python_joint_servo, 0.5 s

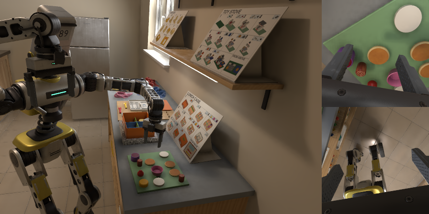R joints 153 27 -129 75 141 -103 34, 422 -198 453, 0 0 -100, 0 -100 0, 110. L joints 78 55 -81 95 -93 86 138, 472 269 99, 1 -10 -99, 99 16 0, 70. Torso joints 390. Base. Camera 1041 -544 697, -51 78 -37, 82 57 7
right.servo_j([2.664, 0.472, -2.251, 1.307, 2.462, -1.803, 0.602])
right.gripper.move(0.110)
left.servo_j([1.364, 0.963, -1.410, 1.651, -1.619, 1.498, 2.405])
left.gripper.move(0.070)
torso.move(0.390)
base.move(0.000, 0.000, 0.000)

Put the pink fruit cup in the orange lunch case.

right.servo_j([2.664, 0.472, -2.250, 1.307, 2.463, -1.803, 0.602])
left.servo_j([1.363, 0.545, -1.416, 1.156, -1.655, 1.447, 2.340])
